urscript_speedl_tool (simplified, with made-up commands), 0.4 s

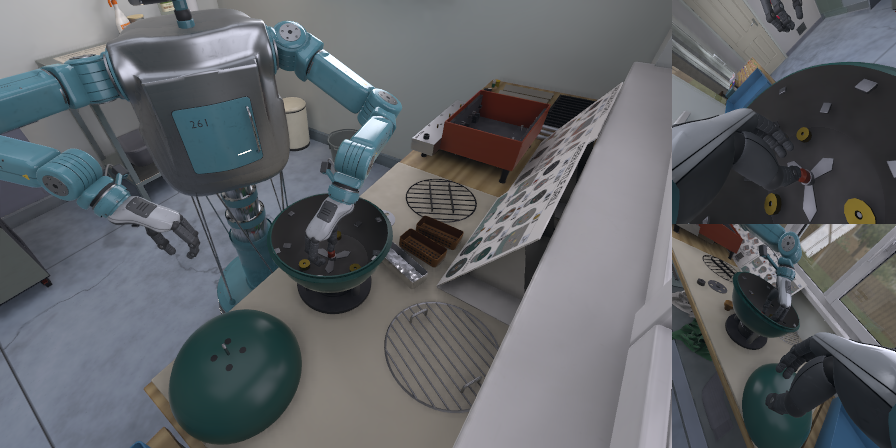R -340 489 462, 10 99 -2, 98 -10 -20, 33, tips 15 23 124, 23 71 125, 7 71 125. L -54 569 512, 2 100 1, 62 -2 78, 23, tips 15 -27 124, 24 -66 125, 7 -66 126. Base. Camera 1492, -4 68 73, 100 5 0

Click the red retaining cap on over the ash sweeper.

right: speedl(in_tool([0.000, 0.000, 0.000, 0.00, 0.00, 0.00]), a=5)
right: rq_move(168)
right: set_thumb([0.000, 0.000, 0.000])
right: set_index([0.000, 0.000, 0.000])
right: set_middle([0.000, 0.000, 0.000])
left: speedl(in_tool([0.000, 0.039, -0.034, 0.00, 0.00, 0.00]), a=5)
left: rq_move(197)
left: set_thumb([0.000, 0.000, 0.000])
left: set_index([0.000, 0.000, 0.000])
left: set_middle([0.000, 0.000, 0.000])
set_base([0.000, 0.000, 0.000])
